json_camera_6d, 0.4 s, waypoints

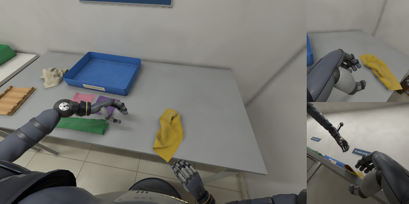R 101 315 574, -60 -33 73, -24 -80 -56, 47, tips 15 16 124, 21 78 126, 4 78 126, -13 78 122, -27 81 110. L -146 67 574, 71 64 31, -50 76 -42, 34, tips 15 -22 124, 21 -71 125, 4 -71 125, -13 -71 122, -28 -74 109. Base. Head 10 52. Camera 643, 0 -61 -79
{"right": {"position": [0.101, 0.315, 0.574], "rotation": [-0.761, 0.511, -0.399, -0.243, -0.795, -0.556], "gripper": 0.047, "thumb": [0.015, 0.016, 0.124], "index": [0.021, 0.078, 0.126], "middle": [0.004, 0.078, 0.126], "ring": [-0.013, 0.078, 0.122], "little": [-0.027, 0.081, 0.110]}, "left": {"position": [-0.146, 0.067, 0.574], "rotation": [0.505, -0.147, -0.851, -0.496, 0.758, -0.425], "gripper": 0.034, "thumb": [0.015, -0.022, 0.124], "index": [0.021, -0.071, 0.125], "middle": [0.004, -0.071, 0.125], "ring": [-0.013, -0.071, 0.122], "little": [-0.028, -0.074, 0.109]}, "base": [0.000, 0.000, 0.000], "head": [0.175, 0.909]}

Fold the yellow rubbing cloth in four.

{"right": {"position": [0.088, 0.299, 0.580], "rotation": [-0.766, 0.508, -0.394, -0.244, -0.796, -0.554], "gripper": 0.041, "thumb": [0.015, 0.021, 0.124], "index": [0.021, 0.075, 0.125], "middle": [0.004, 0.076, 0.125], "ring": [-0.013, 0.078, 0.122], "little": [-0.027, 0.079, 0.110]}, "left": {"position": [-0.146, 0.067, 0.574], "rotation": [0.505, -0.147, -0.850, -0.495, 0.757, -0.426], "gripper": 0.034, "thumb": [0.015, -0.022, 0.124], "index": [0.021, -0.071, 0.125], "middle": [0.004, -0.071, 0.125], "ring": [-0.013, -0.071, 0.122], "little": [-0.028, -0.074, 0.109]}, "base": [0.000, 0.000, 0.000], "head": [0.177, 0.909]}
